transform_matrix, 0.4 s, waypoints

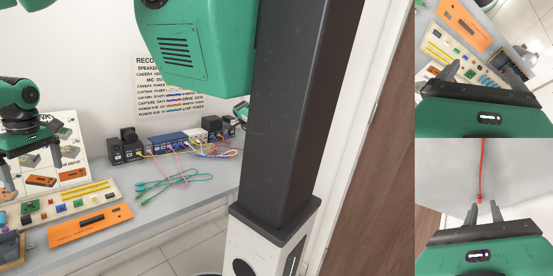R 324 -605 69, -17 -47 -86, 90 -43 6, 30. L 368 342 212, 0 0 -100, -41 91 0, 110. Base. Camera -291 397 548, 64 -66 -39, -70 -71 5
right matrix: 0.395 0.903 -0.169 0.324 0.770 -0.426 -0.474 -0.605 -0.500 0.057 -0.864 0.069; gripper: 0.030
left matrix: -0.913 -0.407 0.002 0.368 -0.407 0.913 0.003 0.342 -0.003 0.002 -1.000 0.212; gripper: 0.110
base: 0.000 0.000 0.000

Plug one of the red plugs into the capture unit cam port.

right matrix: 0.185 0.960 0.212 0.412 0.857 -0.052 -0.513 -0.581 -0.481 0.276 -0.832 0.077
left matrix: -0.913 -0.407 0.001 0.368 -0.407 0.913 0.003 0.342 -0.002 0.002 -1.000 0.212
